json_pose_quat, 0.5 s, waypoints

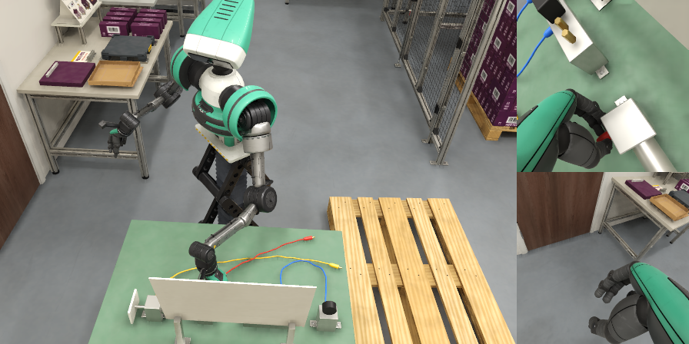R 380 -295 137, 31 9 -95, -7 -99 -12, 27, tips 15 26 125, 24 68 126, 6 68 125, -10 40 66, -21 39 60. L 384 511 53, 35 -23 -91, 72 -55 42, 8, tips 12 -36 123, 23 -59 125, 6 -59 124, -10 -43 56, -22 -42 51. Base. Camera 769 1290 1380, -45 -61 -66, -82 57 3
{"right": {"position": [0.380, -0.295, 0.137], "rotation": [0.053, -0.985, 0.043, -0.156], "gripper": 0.027, "thumb": [0.015, 0.026, 0.125], "index": [0.024, 0.068, 0.126], "middle": [0.006, 0.068, 0.125], "ring": [-0.010, 0.040, 0.066], "little": [-0.021, 0.039, 0.060]}, "left": {"position": [0.384, 0.511, 0.053], "rotation": [0.187, 0.875, 0.434, 0.109], "gripper": 0.008, "thumb": [0.012, -0.036, 0.123], "index": [0.023, -0.059, 0.125], "middle": [0.006, -0.059, 0.124], "ring": [-0.010, -0.043, 0.056], "little": [-0.022, -0.042, 0.051]}, "base": [0.000, 0.000, 0.000]}

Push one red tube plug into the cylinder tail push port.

{"right": {"position": [0.381, -0.295, 0.137], "rotation": [0.052, -0.986, 0.043, -0.155]}, "left": {"position": [0.381, 0.506, 0.053], "rotation": [0.184, 0.874, 0.435, 0.113], "gripper": 0.000, "thumb": [0.021, -0.062, 0.112], "index": [0.021, -0.047, 0.120], "middle": [0.005, -0.045, 0.117], "ring": [-0.011, -0.043, 0.056], "little": [-0.021, -0.041, 0.052]}}
